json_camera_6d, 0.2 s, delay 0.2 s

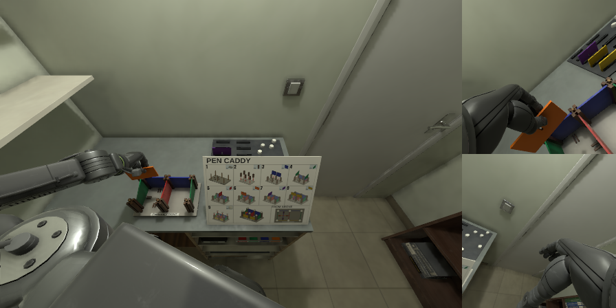R 429 -118 252, 0 66 75, 39 -69 61, 81, tips 13 -10 103, 18 89 104, 3 90 105, -11 90 102, -24 88 86. L -328 59 584, 0 60 80, 3 80 -60, 0, tips 13 -35 104, 18 -46 105, 4 -45 105, -10 -42 102, -23 -42 91. Base. Head 23 49. Camera 680, 0 -66 -75
{"right": {"position": [0.429, -0.118, 0.252], "rotation": [-0.921, -0.293, 0.257, 0.389, -0.691, 0.609], "gripper": 0.081, "thumb": [0.013, -0.010, 0.103], "index": [0.018, 0.089, 0.104], "middle": [0.003, 0.090, 0.105], "ring": [-0.011, 0.090, 0.102], "little": [-0.024, 0.088, 0.086]}, "left": {"position": [-0.328, 0.059, 0.584], "rotation": [1.000, -0.020, 0.017, 0.026, 0.802, -0.596], "gripper": 0.000, "thumb": [0.013, -0.035, 0.104], "index": [0.018, -0.046, 0.105], "middle": [0.004, -0.045, 0.105], "ring": [-0.010, -0.042, 0.102], "little": [-0.023, -0.042, 0.091]}, "base": [0.000, 0.000, 0.000], "head": [0.400, 0.850]}

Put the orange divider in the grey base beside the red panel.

{"right": {"position": [0.429, -0.117, 0.252], "rotation": [-0.921, -0.292, 0.257, 0.389, -0.692, 0.608], "gripper": 0.081, "thumb": [0.013, -0.010, 0.103], "index": [0.018, 0.089, 0.104], "middle": [0.003, 0.090, 0.105], "ring": [-0.011, 0.090, 0.102], "little": [-0.024, 0.088, 0.086]}, "left": {"position": [-0.319, 0.096, 0.583], "rotation": [0.988, 0.117, -0.098, -0.152, 0.805, -0.573], "gripper": 0.000, "thumb": [0.012, -0.063, 0.088], "index": [0.016, -0.027, 0.096], "middle": [0.004, -0.039, 0.102], "ring": [-0.010, -0.038, 0.100], "little": [-0.023, -0.042, 0.091]}, "base": [0.000, 0.000, 0.000], "head": [0.400, 0.850]}
